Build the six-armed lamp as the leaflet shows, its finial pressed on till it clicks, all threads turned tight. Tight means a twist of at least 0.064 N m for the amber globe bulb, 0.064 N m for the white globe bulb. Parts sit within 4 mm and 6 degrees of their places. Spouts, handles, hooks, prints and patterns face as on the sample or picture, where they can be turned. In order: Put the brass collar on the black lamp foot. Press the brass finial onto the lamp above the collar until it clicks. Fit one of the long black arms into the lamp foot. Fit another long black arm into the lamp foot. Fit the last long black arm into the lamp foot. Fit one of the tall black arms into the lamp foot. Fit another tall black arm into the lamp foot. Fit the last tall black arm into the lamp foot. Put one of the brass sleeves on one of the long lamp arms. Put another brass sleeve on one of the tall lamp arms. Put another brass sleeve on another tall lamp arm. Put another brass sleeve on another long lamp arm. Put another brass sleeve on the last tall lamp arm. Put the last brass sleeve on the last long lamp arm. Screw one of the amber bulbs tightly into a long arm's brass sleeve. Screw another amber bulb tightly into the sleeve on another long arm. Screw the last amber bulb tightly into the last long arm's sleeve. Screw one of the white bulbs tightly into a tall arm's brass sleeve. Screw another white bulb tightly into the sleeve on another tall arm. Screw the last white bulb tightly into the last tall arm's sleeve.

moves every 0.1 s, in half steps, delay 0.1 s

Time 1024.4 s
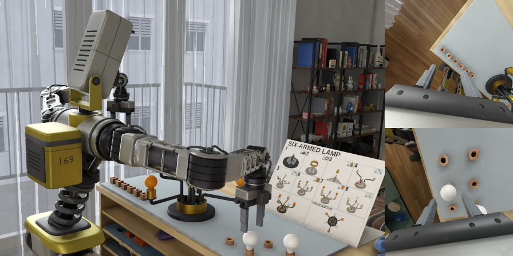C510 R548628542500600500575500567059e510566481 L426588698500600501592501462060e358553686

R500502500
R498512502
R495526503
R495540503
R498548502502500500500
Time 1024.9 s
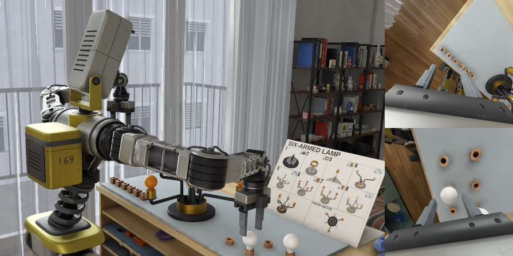C510 R547632543500600500575500567059e510566481 L426588698500600501592501462060e358553686

R500542500
R500526500
R500512500
hold
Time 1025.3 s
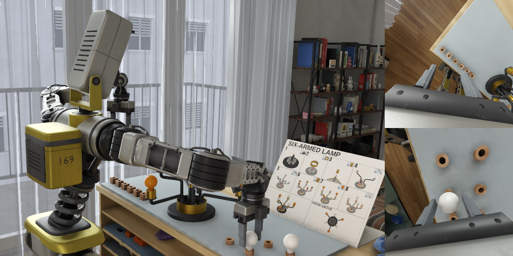C510 R547640543500600500575500567059e511567482 L426588698500600501592501462060e358553686

hold
R500500502500500500482
hold
hold
hold
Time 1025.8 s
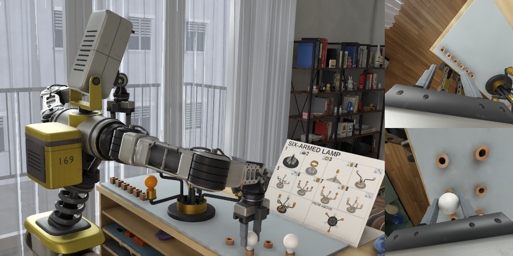C510 R547640543500600500575500567044e511567482 L426588698500600501592501462060e358553686

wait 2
R500484500500500500496
R500466500
R495450503500494500505
R490440515500484500500
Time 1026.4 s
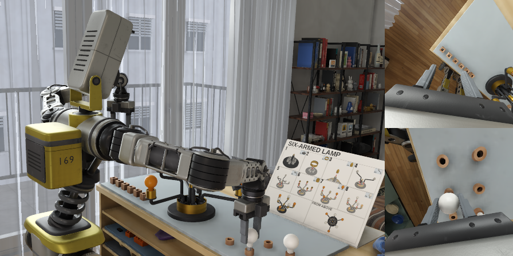C510 R547636543500600500575500567043e511567482 L426588698500600501592501462060e358553686

R472438534500462500500
R457440554500440500500
R449440565500430500500
R447440569500426500500
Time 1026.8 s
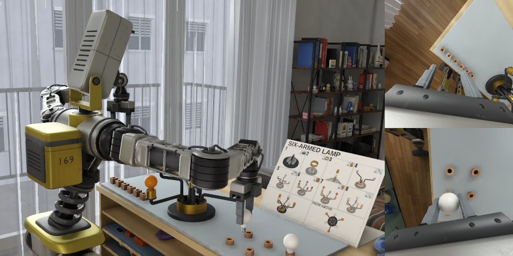C510 R541623550500600501553499585043e512566483 L426588697500600501592501462060e358553686

R445440568500422500500e537490548 Le500502500
R445440568500422500500e538484554
R445438568500424500500e539484563
R445440570500424500500e538478569
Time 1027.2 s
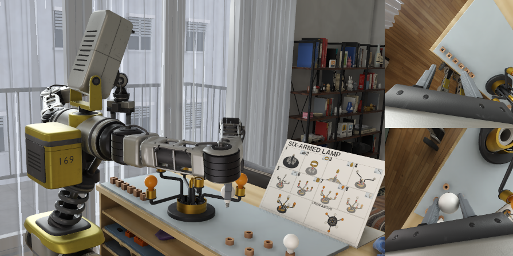C510 R528608567501600500490500599043e523563498 L426588698500600501592501462060e358553686

R445440570502424500500e534476578
R445442568502424502500e530476582
R447450565500428502500
R453462557500436500500
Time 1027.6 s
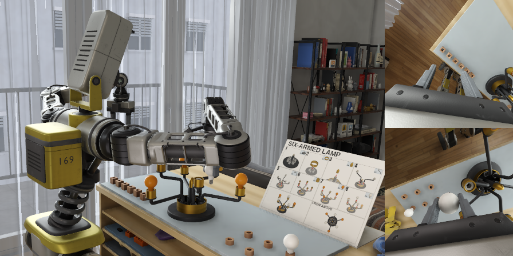C510 R515595582500600501436499577043e529558516 L426588698500600501592501462060e358553686

R468486540502456500500
R482506522502476500500
R493510509502490500500
hold
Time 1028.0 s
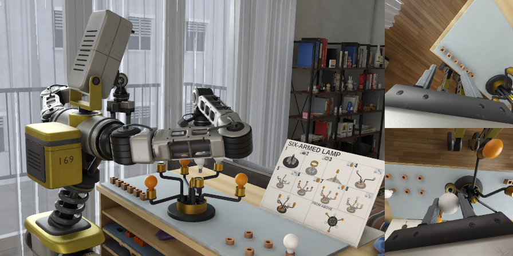C510 R509592590500600501417499555043e531557523 L426588697500600501592501462060e358553686

hold
hold
R502514498498500502508
R500526500
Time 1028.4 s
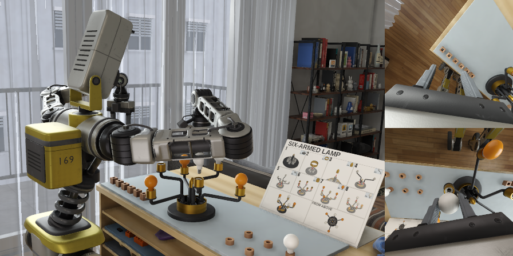C510 R509594590499600501416499555043e531558523 L426588698500600501592500462060e358553686

R500528500
R500522500
R500518500
R498516500
